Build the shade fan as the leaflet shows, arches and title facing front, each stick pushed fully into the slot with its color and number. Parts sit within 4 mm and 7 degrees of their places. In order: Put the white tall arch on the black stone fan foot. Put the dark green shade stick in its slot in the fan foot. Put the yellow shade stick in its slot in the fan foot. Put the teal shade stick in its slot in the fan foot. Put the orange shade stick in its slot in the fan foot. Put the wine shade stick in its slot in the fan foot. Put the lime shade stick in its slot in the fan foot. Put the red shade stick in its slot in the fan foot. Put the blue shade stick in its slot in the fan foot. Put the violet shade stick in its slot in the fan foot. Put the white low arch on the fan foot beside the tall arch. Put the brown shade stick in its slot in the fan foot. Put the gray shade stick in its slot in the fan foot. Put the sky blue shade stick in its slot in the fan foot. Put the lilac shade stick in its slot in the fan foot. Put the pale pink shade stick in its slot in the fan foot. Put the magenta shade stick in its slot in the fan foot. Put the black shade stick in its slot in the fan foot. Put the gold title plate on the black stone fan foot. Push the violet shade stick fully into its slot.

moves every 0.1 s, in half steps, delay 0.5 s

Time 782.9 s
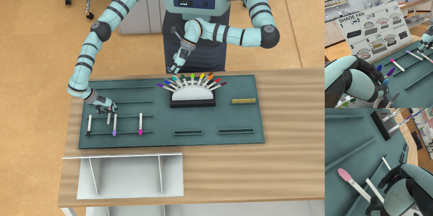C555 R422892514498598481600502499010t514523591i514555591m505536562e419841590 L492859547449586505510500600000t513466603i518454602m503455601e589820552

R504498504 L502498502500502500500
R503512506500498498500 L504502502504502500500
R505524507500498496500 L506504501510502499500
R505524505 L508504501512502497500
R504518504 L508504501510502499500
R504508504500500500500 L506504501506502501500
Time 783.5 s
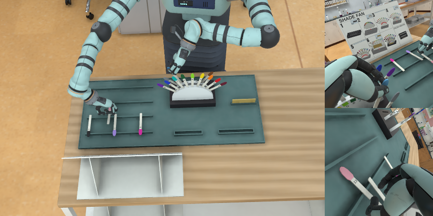C555 R422893514498598481600502499010t514523591i514555591m505536562e419841590 L492860547450586506511500599000t513466603i518454602m503455601e589821552

L504502502
L504502502
L504502502
Ri500500501 L504502502
L504504500
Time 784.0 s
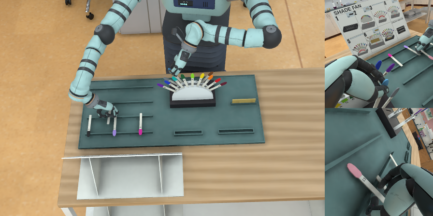C555 R423899514500598481600500500010t514523591i515555591m505536562e423843587 L493862547450586514512491599000t513466603i518454602m503455601e592822552

L506504501
L506504503
L504502502
hold
Ri499501501
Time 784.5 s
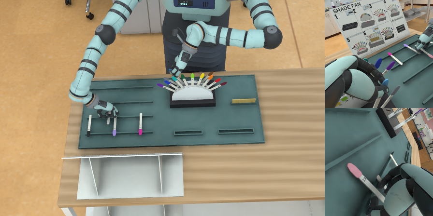C555 R423899514500598481600500500010t514523591i515555591m505536562e423843587 L494863547450586514512491599000t513466603i518454602m503455601e592823552

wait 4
L500498500
hold
hold
hold
R503498506t500505500i500495500 L504502502
L508506501
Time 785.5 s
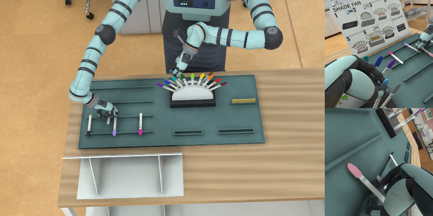C555 R423899515500598481600500500010t514523591i514555592m505536562e423843587 L494864547450586514512491599000t513466603i518454602m503455601e593823552

L510510501
Ri500495500 L510510501
Ri500495500 L508510501
Rt500501500 L506508503
Rt500503500i500495500 L504504502
Rt500501500i500498500 L504500502
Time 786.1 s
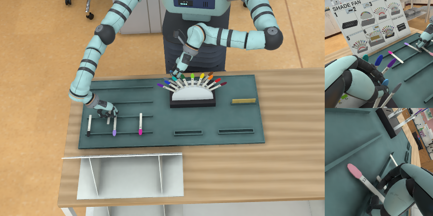C555 R423899515500598481600500500003t514528591i515551592m505536562e423843588 L495866547450586514512491599000t513466603i518454602m503455601e594825552

Rt500501499i500498499m500500499 L502500502
Rt501502498m500500498
Rt501504498i501496498m500500497
hold
Rm500500497 Lt500497499
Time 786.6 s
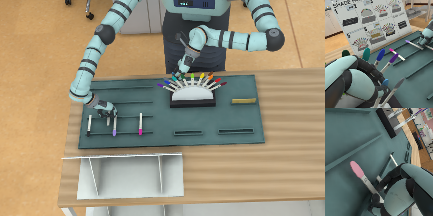C555 R423899515500598481600500500000t514529591i515547592m505536562e423843588 L497868547450586514512491599000t514466603i518454602m503455601e595826553

R503490506 Lt500499500i500501500m500501500
R501482506 L504496500t500501500i500499500m500499500
R502476504i500497499m500501498 L510484499t500501500i500498500m500498500
R502474504t500503499 L516472500t500502500i500498500
R504474504 L518464500498502500500
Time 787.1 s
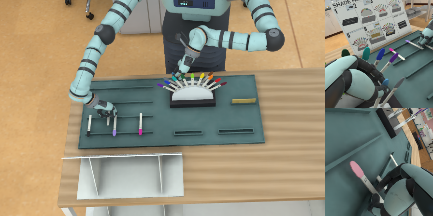C555 R423899515500598481600500500001t515528591i516547591m505536559e423843588 L497868547450586514512491599000t514466603i518454602m503455601e595827553

R504474504498500498500m500500501 L516458500496506502500t500503500i500499501m500499501
R507466509501504494500 L513442506487514505500t499505500i501497501m501497502
R518458518501508488500 L513422514481520508500i501497502m501495503
R540454535502512480500e446506550 L512402520475526511500t499504501i501496502m501495503
R562454552507518475500 L509388525470530513500m501496502
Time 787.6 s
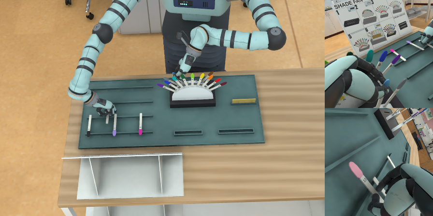C555 R422895515500598481600500500001t515528591i515547592m505537556e420842589 L499865546450586513512492599003t514468604i518452602m503453601e598823553

R579460566511520471500 L507382529470532513500
R589464569514520467500t500502499i500498499 L507380529470532513500t500501500i500499500
R593466567520518468500t500501501i500499501m500500505 L506384531470532513500
R593466565524518469500t500504501i500498501 L504386533470534515500
R594464561526516467500 L499398542470534515500
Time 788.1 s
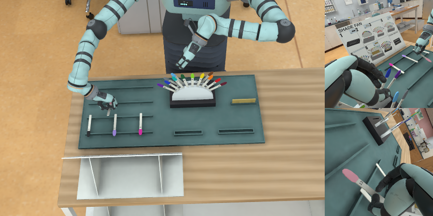C555 R431884521511598483599487490000t515530590i516545591m505537557e408843601 L502841549446584507533513594014t513474604i520448605m505448605e607814556

R594458559528514465500t500505500m500500502 L494424552468534514500
R592452557530512465500t500502498i500497498e494498513 L489500541468534514500
R564464538523506475500t501502498i501496498m500500498 L491542521479524510500
R525484513m500500497 L499526506
R506496503
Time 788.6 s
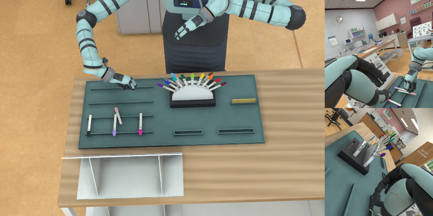C555 R454875538533594495590467470000t515533591i516544592m505537561e399845616 L503812557438579502554541574015t513475604i520447605m505447605e614804562

Rt500503499m500500498 L500500502
Rm500500498
hold
Ri500498498
R500498500500502500500t500502498
